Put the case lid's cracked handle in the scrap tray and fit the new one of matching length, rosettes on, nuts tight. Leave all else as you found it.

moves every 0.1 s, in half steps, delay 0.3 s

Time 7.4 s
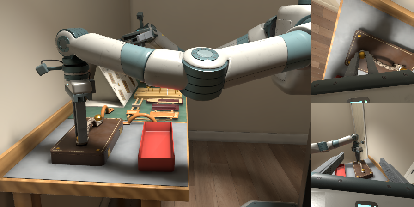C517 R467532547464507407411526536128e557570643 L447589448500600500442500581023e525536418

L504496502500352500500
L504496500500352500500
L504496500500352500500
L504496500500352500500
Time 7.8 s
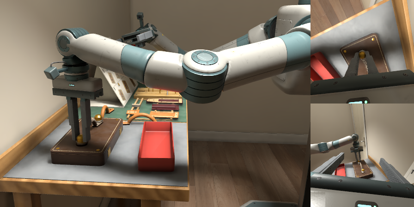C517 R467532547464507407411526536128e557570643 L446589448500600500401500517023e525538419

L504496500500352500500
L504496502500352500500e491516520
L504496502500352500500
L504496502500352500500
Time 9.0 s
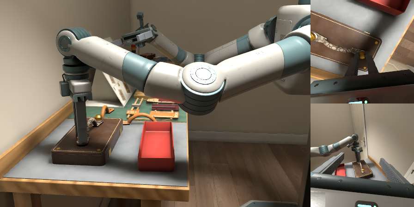C517 R467532546464507407411526536128e557570643 L447589448500600500558500418023e525546423

L503496504500352500500
L501496503500352500500
L503496504500352500500
L503496504500352500500
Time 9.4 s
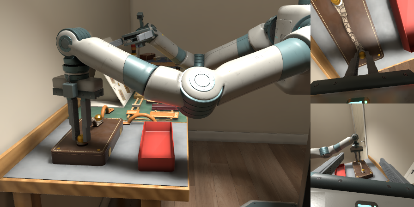C517 R467532546464507407411526536128e557570643 L447589448500600500596500474023e525548425

L501496503500358500500e495504518
L501496503500396500500
L502496501500438500500
hold
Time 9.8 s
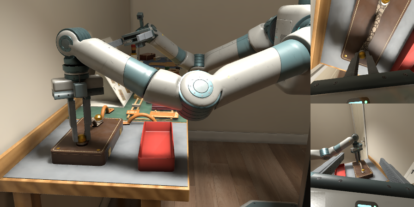C517 R468532546464507407411526536128e557570643 L447589448500600500582500557023e524552429

hold
hold
hold
L501496503500544500510e499470481
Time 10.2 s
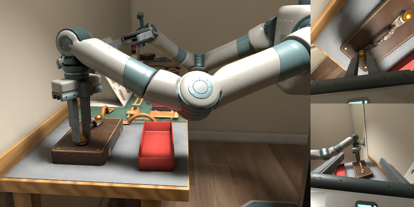C517 R468532547464507407411526536128e557570643 L447589448500600500564500577023e524552429

L501496503500590500508e503442458
L502496501500628500500e504418443
L505498498503642499500e505422450
L506498497503648499500
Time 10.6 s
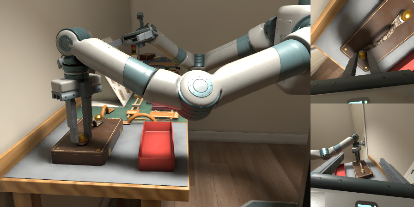C517 R467532547464507407411526536128e557570643 L446589448500600500571500571033e524551429

L505500498503650499500
L504498500502650501500
L502498501500650500500
L503498499500652500500
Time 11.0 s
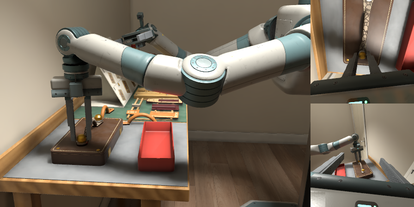C517 R468532547464507407411526536128e557570643 L447589448500600500600500495031e525539420

L503498499500652500500
L502498501500652500500
L504498502500652500500
L504496502500652500500
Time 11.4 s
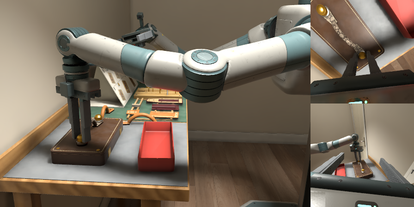C517 R467532547464507407411526536128e557570643 L446589448500600500573500432031e525537419

L502496501502652501500
L502496501502652501500
L502498501501650498500
L503498499500650500500
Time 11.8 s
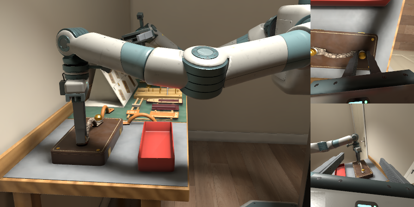C517 R468532547464507407411526536128e557570642 L447589448500600499501499400031e525535418

L502498501500650500500
L504498502500652500500
L504496502500652500500
L503498499500652500500
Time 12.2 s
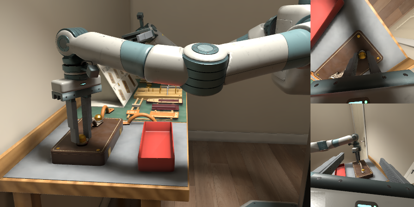C517 R468532547464507407411526536128e557570642 L446589448500600500429500429031e525533417

L503498499500652500500
L503498499500652500500
L502496501500652500500
L502496501500652500500
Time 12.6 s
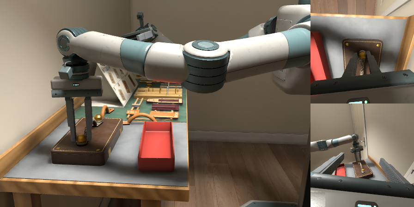C517 R468532547464507407411526536128e557570643 L447589448500600500400500502031e525531416

L504496502500644500500
L504498500500606500500
L504498502500556500481
L502498501500482500500
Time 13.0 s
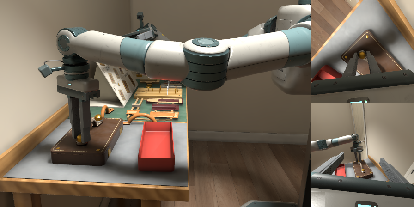C517 R468532547464507407411526536128e557570643 L446589448500600500439500579031e526530416

L502498501500420500500
L502498501500376500500
L502498501500356500500
L502498501500348500500e495518513
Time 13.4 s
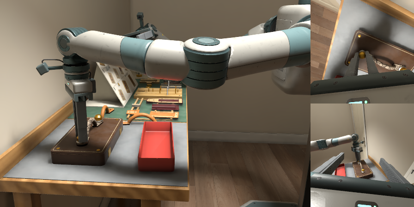C517 R468532547464507407411526536128e557570643 L447589448500600500453500588023e526529416

L502498501500346500500
L502498501500344500500
L502498501500344500500
L502498501500344500500
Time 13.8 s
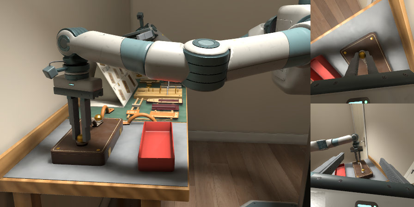C517 R468532547464507407411526536128e557570642 L447589448500600500403500524023e526531416

L503498499500344500500
L503498499500344500500
L504496500500344500500
L504496502500344500500
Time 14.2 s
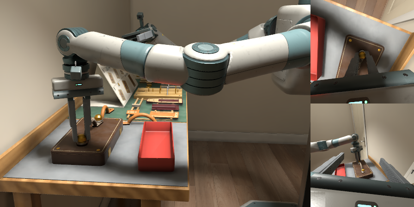C517 R468532547464507407411526536128e557570642 L446589448500600500417500445023e525533417

L504496502500344500500
L504496502500344500500
L504496502500344500500
L504496502500344500500
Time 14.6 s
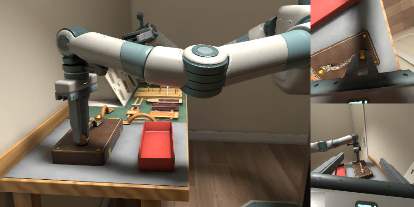C517 R467532547464507407411526536128e557570643 L446589448500600500484500401023e525534417

L504496502500344500500
L504496502500344500500
L504496502500344500500
L504496502500344500500
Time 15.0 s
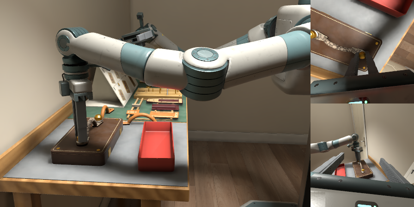C517 R467532546464507407411526536128e557570643 L446589448500600500562500421023e525536418

L504496502500344500500
L504496502500344500500
L504496502500344500500
L504496502500342500500e491518520
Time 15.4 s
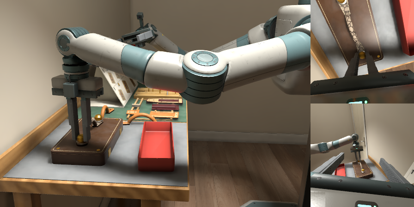C517 R467532546464507407411526536128e557570643 L447589448500600500600500492023e525538419

L502496501500350500500
L502496501500388500500
Le495514518
hold
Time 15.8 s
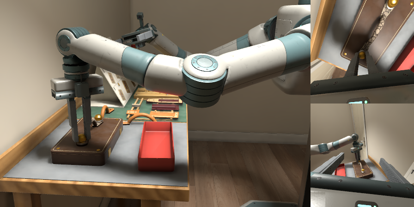C517 R467532547464507407411526536128e557570643 L447589448500600500574500568023e525541420

hold
hold
hold
L504496502500546500510
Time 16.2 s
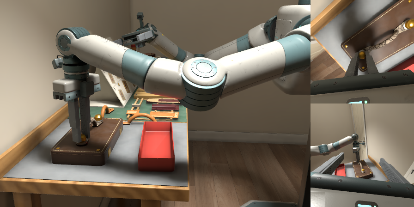C517 R468532547464507407411526536128e557570643 L447589448500600500552500585023e525542421

L504496502500592500508
L502496501500632500500
L502498501500648500500
L502500501500654500500
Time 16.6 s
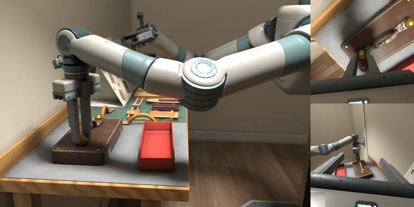C517 R468532547464507407411526536128e557570643 L447589448500600500560500580033e525542421

L502498501500658500500
L503498499500658500500
L503498499502658501500
L504498500502658501500
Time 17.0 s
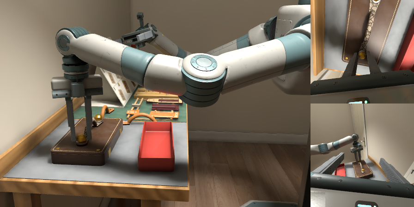C517 R468532547464507407411526536128e557570643 L447589448501600500599499517031e525540420

L503496499502658501500
L502496501502658501500
L502498501500658500500
L504498502500658500500
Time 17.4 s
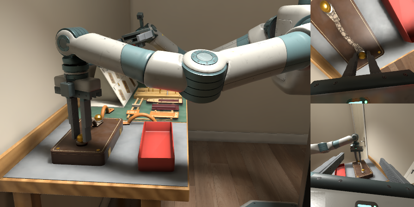C517 R468532547464507407411526536128e557570643 L447589448501600500578500438031e525537419

L504498502500658500500
L502496501502658501500
L502498501502658501500
L503498499502658501500
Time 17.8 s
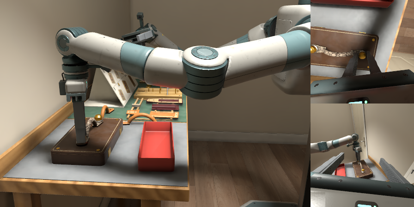C517 R468532547464507407411526536128e557570643 L447589448501600500506500400031e525535418

L503498499500658500500
L502496501500658500500
L502496501500658500500
L502498501500658500500
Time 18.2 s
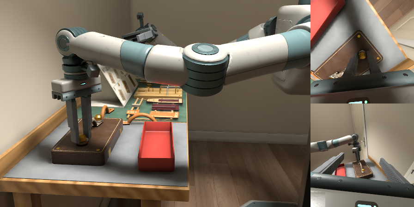C517 R468532547464507407411526536128e557570643 L447589448500600500430500429031e525533417

L504498500500658500500
L504498502500658500500
L504496502500658500500
L502496501500658500500
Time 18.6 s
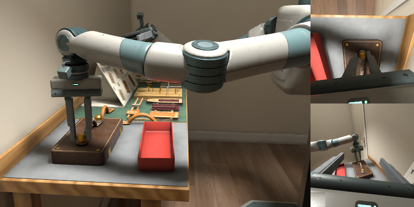C517 R468532547464507407411526536128e557570643 L446589448500600500400500504031e525531417

L502496501500650500500
L503498499500612500500
L503498499500558500481
L502498501500484500500
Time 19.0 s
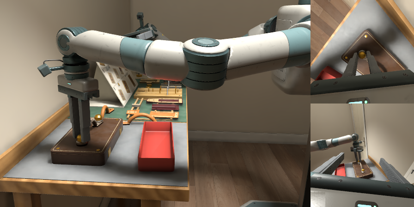C517 R468532547464507407411526536128e557570643 L446589448500600500444500583031e526529416

L504498502500420500500
L504498502500376500500
L504498502500354500500
L504498502500348500500e496516511
